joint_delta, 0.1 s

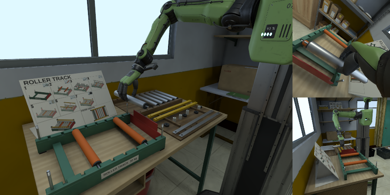R joints -51 106 104 -6 95, 431 -417 179, 1 0 -100, 97 24 1, 25, tips 14 27 124, 21 67 125, 5 67 126, -13 67 122. Torso joints 820. Base. Camera 708 253 445, -46 -82 -34, -88 47 4

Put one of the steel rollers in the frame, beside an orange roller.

R508537585419538485t501539482i499478492m500486495r501493498 B500500500
